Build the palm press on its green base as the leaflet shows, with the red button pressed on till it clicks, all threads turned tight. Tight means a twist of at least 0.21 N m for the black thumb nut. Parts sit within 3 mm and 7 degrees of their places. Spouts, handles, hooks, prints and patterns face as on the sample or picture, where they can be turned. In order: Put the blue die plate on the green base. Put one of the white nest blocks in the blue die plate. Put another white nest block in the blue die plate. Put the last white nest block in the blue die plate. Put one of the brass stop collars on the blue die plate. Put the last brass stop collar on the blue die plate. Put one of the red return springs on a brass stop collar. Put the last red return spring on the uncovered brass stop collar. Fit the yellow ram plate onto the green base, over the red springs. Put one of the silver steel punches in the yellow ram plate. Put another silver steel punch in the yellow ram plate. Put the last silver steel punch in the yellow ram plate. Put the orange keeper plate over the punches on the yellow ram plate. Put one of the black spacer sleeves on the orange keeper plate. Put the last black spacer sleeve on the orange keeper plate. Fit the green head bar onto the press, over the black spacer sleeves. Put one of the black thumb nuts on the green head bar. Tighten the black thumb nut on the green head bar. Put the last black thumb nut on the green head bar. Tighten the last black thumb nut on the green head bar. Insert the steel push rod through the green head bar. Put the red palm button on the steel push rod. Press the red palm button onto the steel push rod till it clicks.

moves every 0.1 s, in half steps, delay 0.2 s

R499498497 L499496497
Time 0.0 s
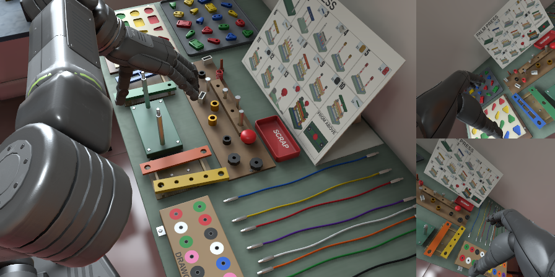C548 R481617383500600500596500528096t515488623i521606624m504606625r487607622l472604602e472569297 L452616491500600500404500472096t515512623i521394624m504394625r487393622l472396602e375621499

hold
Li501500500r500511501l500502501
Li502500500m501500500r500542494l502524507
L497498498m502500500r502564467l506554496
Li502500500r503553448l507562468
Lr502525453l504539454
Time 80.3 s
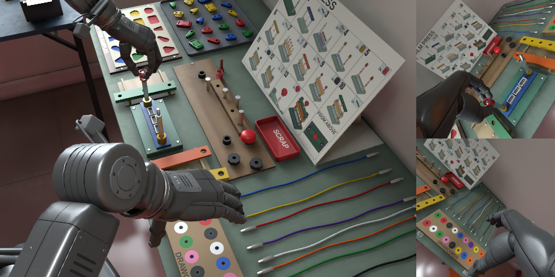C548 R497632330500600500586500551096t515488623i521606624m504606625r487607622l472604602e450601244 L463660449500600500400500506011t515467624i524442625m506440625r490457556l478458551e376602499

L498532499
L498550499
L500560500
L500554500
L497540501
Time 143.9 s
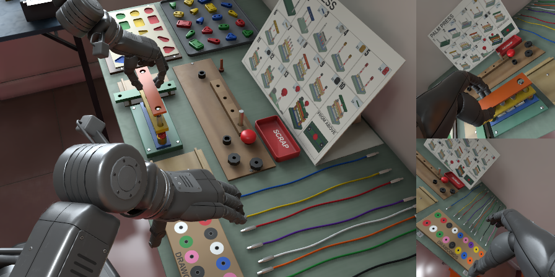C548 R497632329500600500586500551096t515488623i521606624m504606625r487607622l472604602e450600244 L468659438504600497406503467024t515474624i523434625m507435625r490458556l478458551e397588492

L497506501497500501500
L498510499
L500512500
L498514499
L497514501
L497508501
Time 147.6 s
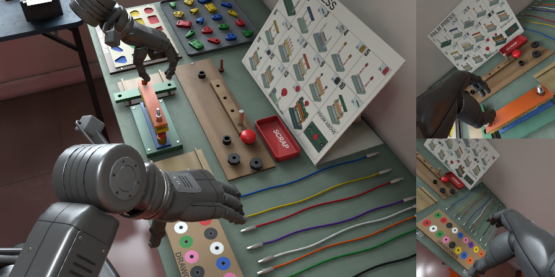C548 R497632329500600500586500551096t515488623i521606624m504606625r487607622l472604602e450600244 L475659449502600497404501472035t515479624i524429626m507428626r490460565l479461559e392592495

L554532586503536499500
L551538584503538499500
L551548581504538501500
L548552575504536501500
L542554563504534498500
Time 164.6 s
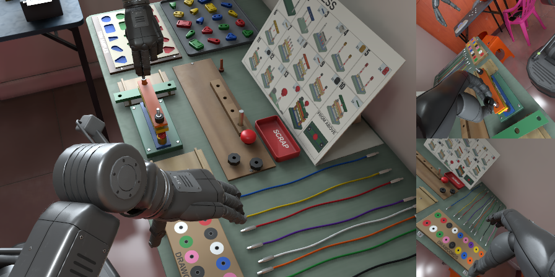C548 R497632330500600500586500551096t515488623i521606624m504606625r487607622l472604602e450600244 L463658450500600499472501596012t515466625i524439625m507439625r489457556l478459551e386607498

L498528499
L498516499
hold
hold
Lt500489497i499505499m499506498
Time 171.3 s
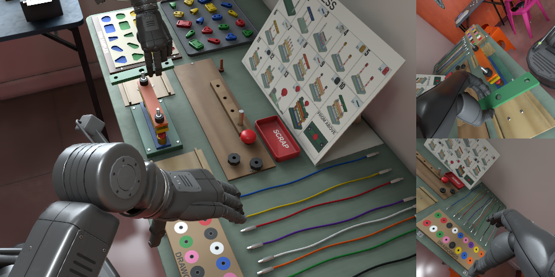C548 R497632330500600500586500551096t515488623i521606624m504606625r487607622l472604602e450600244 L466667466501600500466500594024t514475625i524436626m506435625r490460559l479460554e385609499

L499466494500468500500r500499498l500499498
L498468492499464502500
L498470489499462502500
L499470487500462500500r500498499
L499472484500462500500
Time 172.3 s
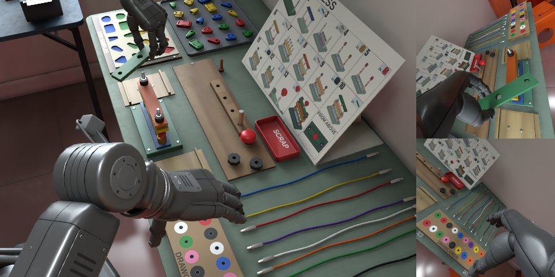C548 R497632330500600500586500551096t515488623i521606624m504606625r487607622l472604602e450600244 L466652460500600500416500554024t514475625i524436626m506435625r490457556l478458551e374606500

L499486473498462499500
L499486470500462500500
L499490470500462500500
L498492472500462500500
L499496470499462502500
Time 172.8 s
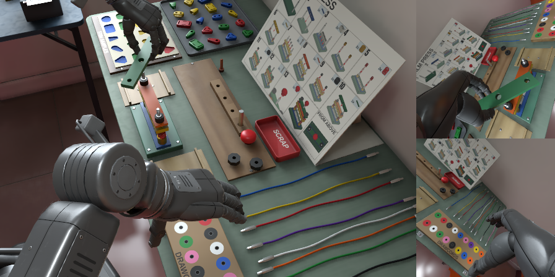C548 R497632330500600500586500551096t515488623i521606624m504606625r487607622l472604602e450600244 L466648452500600500402500521024t514475625i524436626m506435625r490457556l478458551e375603499

L499498470499462502500
L499502470500460500500
L498504472500462500500
L499508473498464499500e548480487
L499512473498466499500e553480483
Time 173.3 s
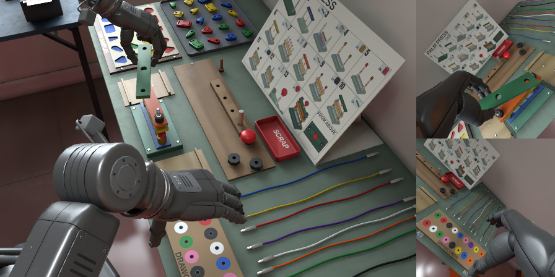C548 R497632329500600500586500551096t515488623i521606624m504606625r487607622l472604602e450600244 L466649445500600501401500485024t514475625i524436626m506435625r490457556l478458551e386599498

L498516479500474500500
L497518486500484500500
L499510494
hold
hold
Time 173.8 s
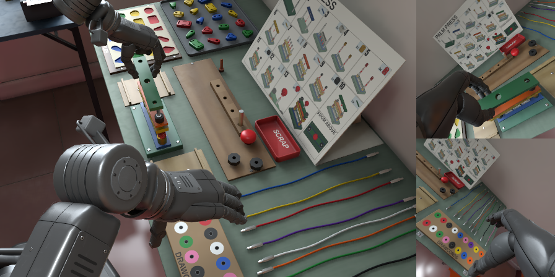C548 R497632329500600500586500551096t515488623i521606624m504606625r487607622l472604602e450600244 L466653440500600500406500466024t514475625i524436626m506435625r490457556l478458551e395597495

hold
hold
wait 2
L497502501494498498500
L499508502490496498500
L499510504490498498500
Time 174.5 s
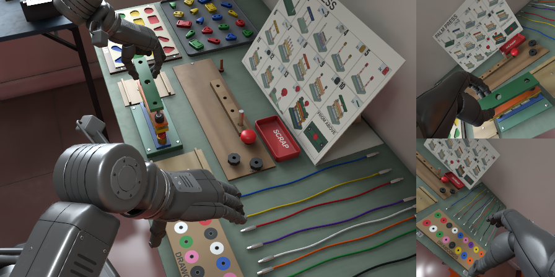C548 R497632329500600500586500551096t515488623i521606624m504606625r487607622l472604602e450600244 L466654440501600499406500465024t514475625i524436626m506435625r490457556l478458551e394598495

L501508503491498496500
L499504502493498495500
hold
L497502501
L498506499
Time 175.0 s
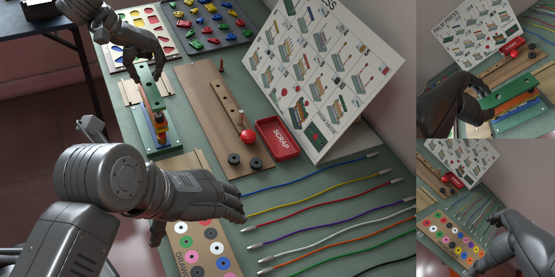C548 R497632329500600500586500551096t515488623i521606624m504606625r487607622l472604602e450600244 L467656440503600492407500464024t514475625i524436626m506435625r490457556l478458551e391600497

L498510499
L498508499
L497504501t503469489m500512495r499500500
hold
hold
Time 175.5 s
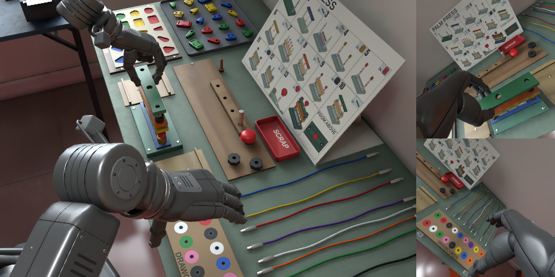C548 R497632329500600500586500551096t515488623i521606624m504606625r487607622l472604602e450600244 L467658440503600492407500464024t514475625i524436626m506435625r490457556l478458551e392602497

hold
L498500499
L498506499
L498510499
L498510499
L498510499
L497508501
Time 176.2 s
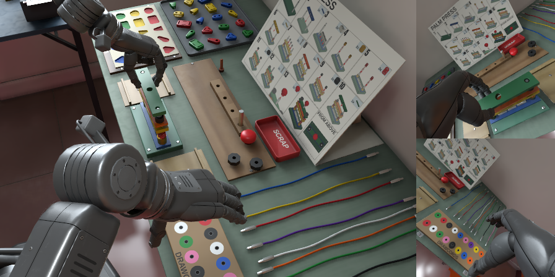C548 R497632329500600500586500551096t515488623i521606624m504606625r487607622l472604602e450600244 L467660440503600492407500464024t514475625i524436626m506435625r490457556l478458551e392603497

L497504501
hold
hold
hold
L498498499t502484496i499510497m500506498
Lt499500500i500501500m500501500
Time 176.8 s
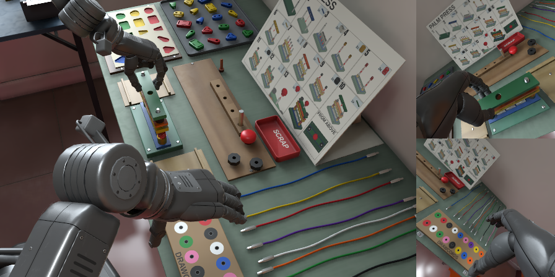C548 R497632329500600500586500551096t515488623i521606624m504606625r487607622l472604602e450600244 L467662440503600492407500464024t514475625i524436626m506435625r490457556l478458551e392603497

Lt500501500i500499500m500499500
Lt500501500i500498500m500498500
Lt500501500i500498500m500498500
Lt500502500i500497500m500497500
Lt501507499i499491499m500492500r500501504l500501503
Lt501505499i500492499m500493500
Lt501502500r500502507l501502506
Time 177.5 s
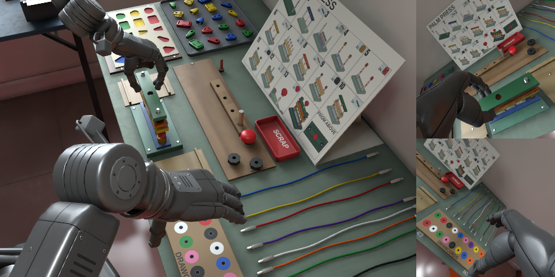C548 R497632329500600500586500551096t515488623i521606624m504606625r487607622l472604602e450600244 L467662440503600492407500464034t514479625i524431626m506430625r490457556l478458551e392603497

Lr500500504l500501503
L497490501r500499503l500500503
L497474501i500501500r500500502l500500502
L509460494r500500502e510472492
L528458481502500501500t500499500e536466486
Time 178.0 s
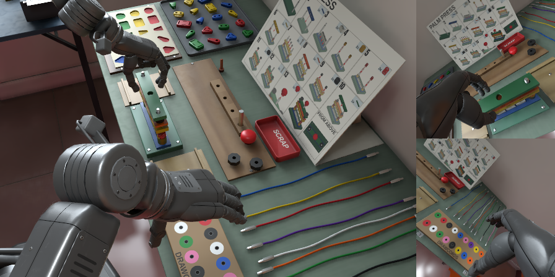C548 R497632329500600500586500551096t515488623i521606624m504606625r487607622l472604602e450600244 L467660440503600492407500464041t515482625i524425626m506425625r490458563l478460557e392603497

L553470466r500501501l501500501
L575492452503502502500r500501501
L589510445504504501500
L590522443503504499500r500501501l500501501
L588530444503504499500e594506439
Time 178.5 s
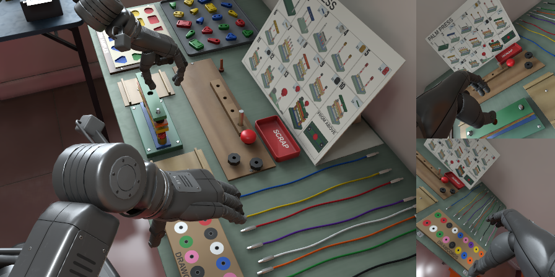C548 R497632329500600500586500551096t515488623i521606624m504606625r487607622l472604602e450601244 L483656431502600494406500465040t515481625i524426626m506425625r490459565l479460559e411597488

L586534446503504499500e586508436
L585538447503504499500e578516433
L584542449503504499500l501500500
L584546449504504498500
L583550451503504499500
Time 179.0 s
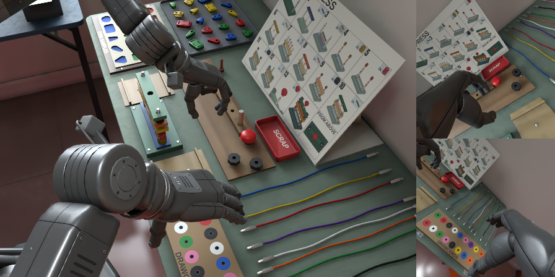C548 R497632329500600500586500551096t515488623i521606624m504606625r487607622l472604602e450600244 L506665416500600497405499469040t515481625i524426626m506425625r490460566l478461560e434600471

L579550453503504499500
L574552456504504498500
L560548466e538536431
L538538480e523526453
L518524491
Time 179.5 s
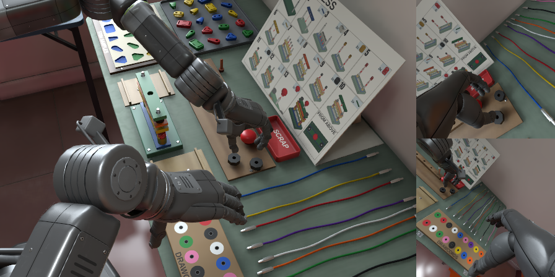C548 R497632329500600500586500551096t515488623i521606624m504606625r487607622l472604602e450600244 L527679403499600500404499472040t515481625i524426626m506425625r490460566l479461560e448610450

L504508498
hold
hold
L498498503500500500500
hold
L499498502
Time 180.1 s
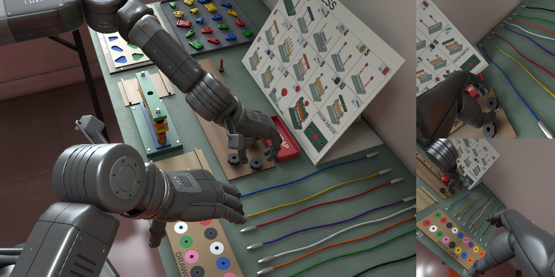C548 R497632329500600500586500551096t515488623i521606624m504606625r487607622l472604602e450600244 L529683402500600500404500472040t515481625i524426626m506425625r490460566l479461560e449613447

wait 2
L497508501
L499518502
L498522503
L499520502
L497512501
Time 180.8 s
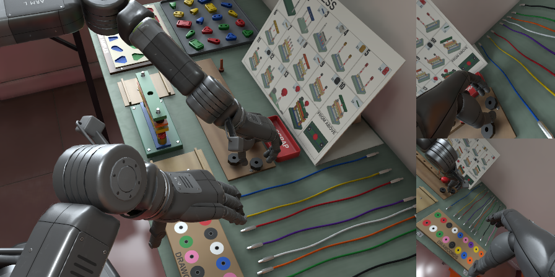C548 R497632329500600500586500551096t515488623i521606624m504606625r487607622l472604602e450600244 L530686402500600500404500472040t515481625i524426626m506425625r490460566l479461560e449615447

hold
hold
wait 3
L498498503
hold
hold
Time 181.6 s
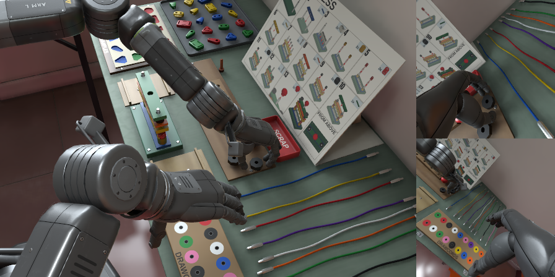C548 R497632329500600500586500551096t515488623i521606624m504606625r487607622l472604602e450600244 L530688402500600500404500472040t515481625i524426626m506425625r490460566l479461560e449616447

hold
Lt500494500i500506500m500505500
hold
Lt500494500i500506500m500505500
Lt500494500i500506500m500505500
Lt500495500i500506500m500505500
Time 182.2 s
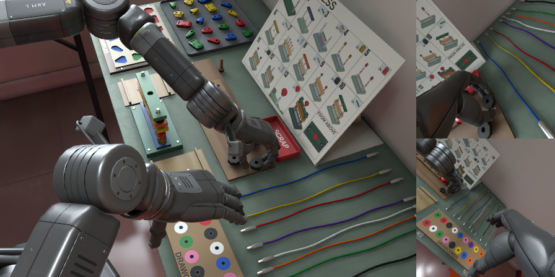C548 R497632329500600500586500551096t515488623i521606624m504606625r487607622l472604602e450600244 L530688402500600500404500472029t515475625i524432626m506430625r490460566l479461560e449616447

Lt500497500i500504500m500505500
Lt501500500i500501500m500505500
Lt501494498i499504499m500502499
Lt502485496i499508498m500504498r500499498l500500498
Lt502477493i498512496m500507496r500500497
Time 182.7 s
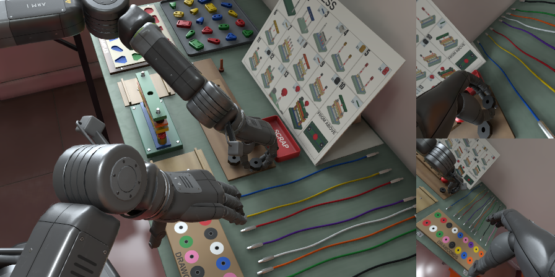C548 R497632329500600500586500551096t515488623i521606624m504606625r487607622l472604602e450600244 L530688402500600500404500472025t515475625i524435626m506435626r490460566l479461560e449616447

L494490501t501482495i499510497m500507497l501500497
L488476504r500500497
L474456509500504500500r500500497l501499497
L453442516500510500500t503483495i498510497e479456548
L433436519500514500500t503482495r500500497l500500498e467448562
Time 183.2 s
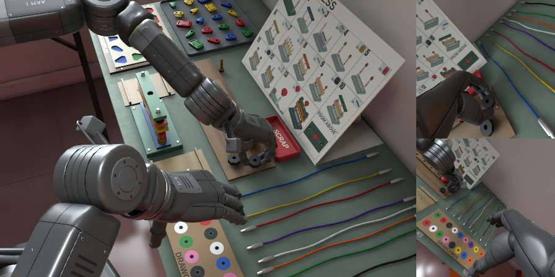C548 R497632329500600500586500551096t515488623i521606624m504606625r487607622l472604602e450600244 L527683403500600500404500473022t513472624i525435626m507435625r490460562l479461556e448613450

L421432523500516500500t504480494i498511496m499508497l500500498e458450568
L415432524499516502500t504478493i498513496m499509497r500499497l500500498e450452568
L412436524501518503500t504477493l500499498
L411438526501518503500r500499498
L411442526499518502500r500499498l500499499
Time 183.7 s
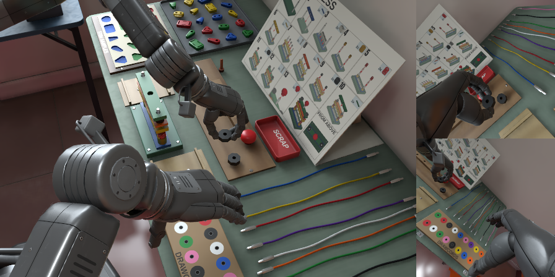C548 R497632329500600500586500551096t515488623i521606624m504606625r487607622l472604602e450600244 L507666409501600500401501487021t514472624i524435626m506436625r490459558l479460553e436600468

L409446527500518500500
L406448527500518500500e425470555
L409460527499516502500m500509496r499498499l500499499
L419476522501512503500
L440494517501508503500
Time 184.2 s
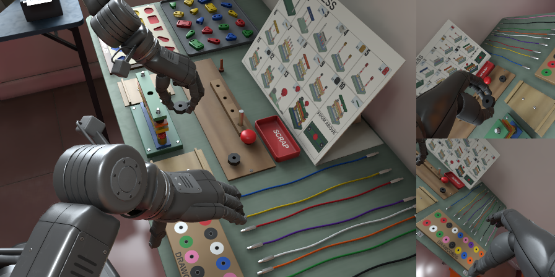C548 R497632329500600500586500551096t515488623i521606624m504606625r487607622l472604602e450601244 L483653416501600500400501503021t514472624i525435626m506436625r490458556l478459551e417593484

L469514510
L488520504
hold
L497502501
hold
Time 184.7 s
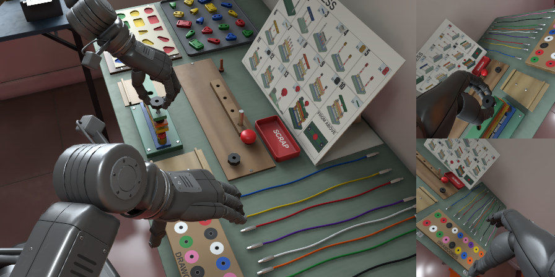C548 R497632329500600500586500551096t515488623i521606624m504606625r487607622l472604602e450601244 L474655418500600500400500506021t514472624i525435626m507436625r490457556l478458551e411595488

hold
hold
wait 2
L499500502497500498500
L499502502494500498500
L497504501494500498500
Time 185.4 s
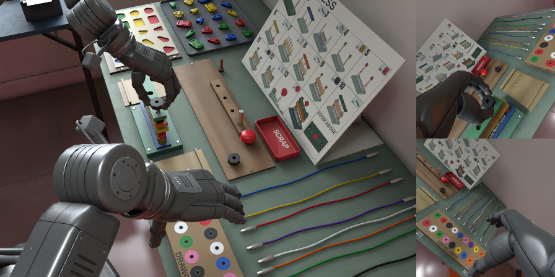C548 R497632329500600500586500551096t515488623i521606624m504606625r487607622l472604602e450601244 L474655418500600500400500506021t514472624i525435626m507436625r490457556l478458551e410595488

L497508501
L497510501
L499510502
hold
hold
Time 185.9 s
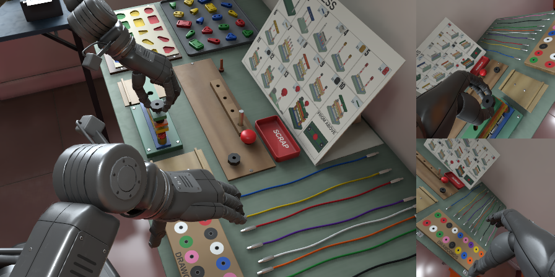C548 R497632329500600500586500551096t515488623i521606624m504606625r487607622l472604602e450601244 L474657418501600497400501506021t514472624i525435626m507436625r490457556l478458551e410598489

hold
L498498499500524500500
L498498499500550500500e476498510
L497500501500564500500e474490509
Re498496499 L497500501500568500500
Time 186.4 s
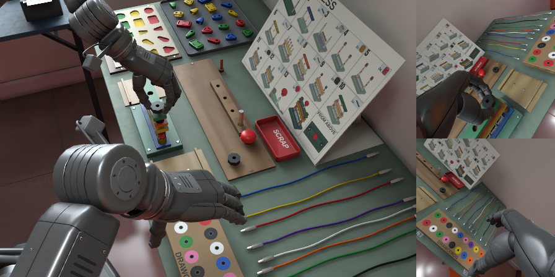C548 R497632329500600500586500551096t515488623i521606624m504606625r487607622l472604602e450601244 L475658418500600497402501518021t514472624i525435626m506436625r490457556l478458551e407598491

L498498499500572500500
L498498499498572499500e502526504
L498498499498572499500e516554501
L498498499500570500500e523564499
L498498499500566500500e530556492
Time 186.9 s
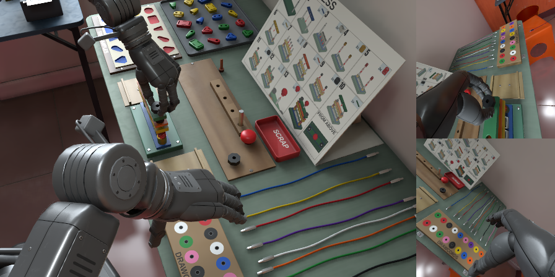C548 R497632329500600500586500551096t515488623i521606624m504606625r487607622l472604602e450601244 L475658418498600497432501573021t515472624i525435626m506436625r490457556l478458551e406602492

L498498499498556499500t504477493i497514496m499508497
L498498499499534497500
hold
hold
hold
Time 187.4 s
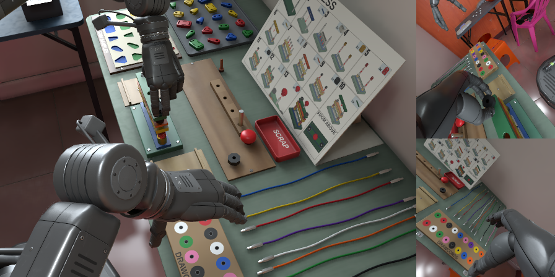C548 R497632329500600500586500551096t515488623i521606624m504606625r487607622l472604602e450601244 L475658418497600498472501596021t516472625i524435626m506436625r489457556l478458551e411610490

hold
Lt502478493
Lt501489497i499507498m500503499
Lt500501500i500499500m500499500
hold
Lt500501500i500498500m500498500
Lt500501500i500498500m500498500
L497498501t500503500i500497500m500497500
Lt500508499i500492499m500492500r500501502l500501501
Lr500502506l501502505
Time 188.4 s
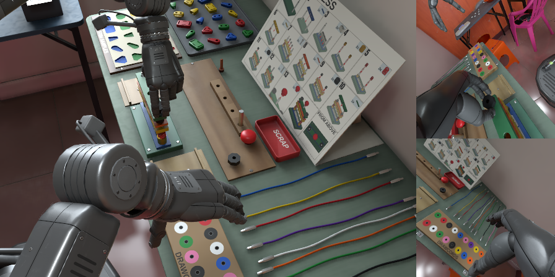C548 R497632329500600500586500551096t515488623i521606624m504606625r487607622l472604602e450601244 L475658418498600498472501596028t515475625i524432626m506433625r490457556l478458551e411610490

Lt500504500i500496500r500502504l500502504
Li500499500m501498500r500501507l501502506
L497498501500486500500t500499500r500501505
L497498501500464500500t500499500r500501505l501500504
L497498501500444500500r500500502l501500502e473472511
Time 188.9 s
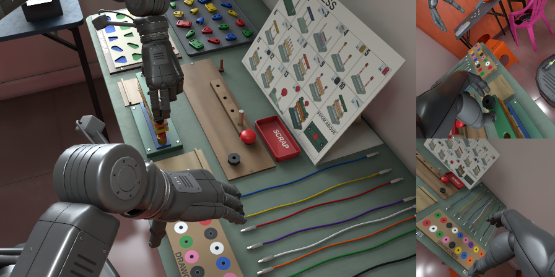C548 R497632329500600500586500551096t515488623i521606624m504606625r487607622l472604602e450601244 L475658418498600498468501595041t515482624i524426625m506426625r490459564l478461557e410610490

L497498501500430500500
L499498502500424500500
L497498501500424500500e490470500
L497498501500424500500
L497498501500424500500e518480488
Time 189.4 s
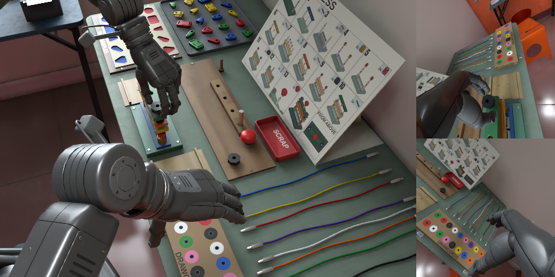C548 R497632329500600500586500551096t515488623i521606624m504606625r487607622l472604602e450600244 L475658418499600497419500558040t515481624i524426625m507426625r490460566l479461559e404602493

L497498501500418500500
L500496500500412500500
L500496500500406500500e570480456
L498498499500404500500
L496498499501418498500
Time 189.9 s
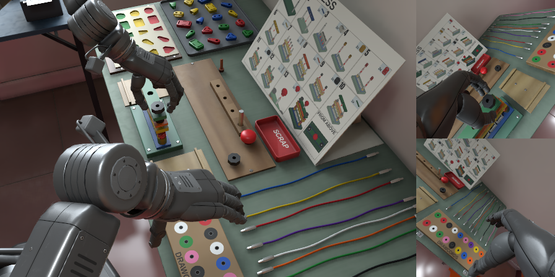C548 R497632329500600500586500551096t515488623i521606624m504606625r487607622l472604602e450600244 L475658418501600497401500484040t515481624i524426625m507426625r490460566l479461559e415598486

L496498499501438498500
L497498501500464500500e530492474
hold
hold
hold
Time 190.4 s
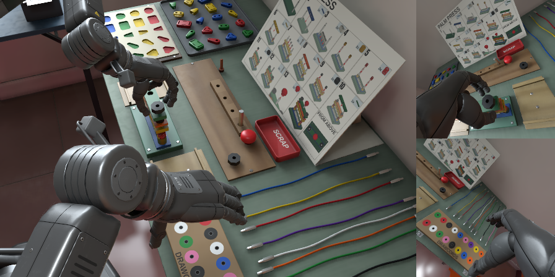C548 R497632329500600500586500551096t515488623i521606624m504606625r487607622l472604602e450600244 L474658418503600498420501441040t515481624i524426625m507426625r490460566l479461559e426596478

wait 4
L499500502
hold
hold
L497498501
hold
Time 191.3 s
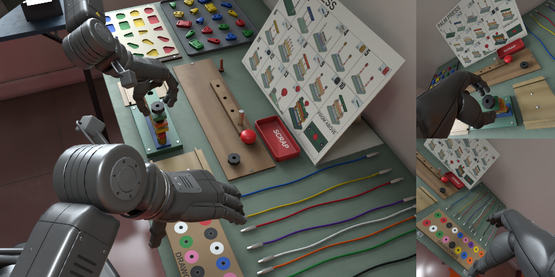C548 R497632329500600500586500551096t515488623i521606624m504606625r487607622l472604602e450600244 L474658418503600498419501441040t515481624i524426625m507426625r490460566l479461559e426596477

L503498502502500501500
L510498507504500505500
L510498514504500505500
L501498523503500502500
L499498529
L506498531t499496499
L516498526t499494499
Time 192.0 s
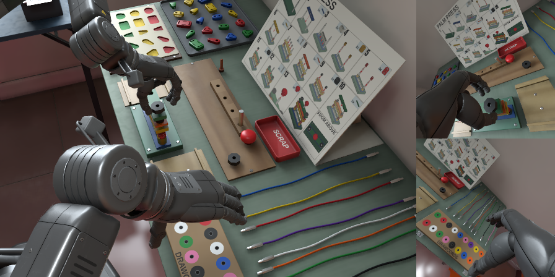C548 R497632329500600500586500551096t515488623i521606624m504606625r487607622l472604602e450600244 L476658421499600501419500441043t516484625i524426625m507426625r490460566l479461559e425596479

L525498517t499492499
L530498506t501490500
L529498493t505490500
L524496480t508491500
L516498470t511495500e526496477
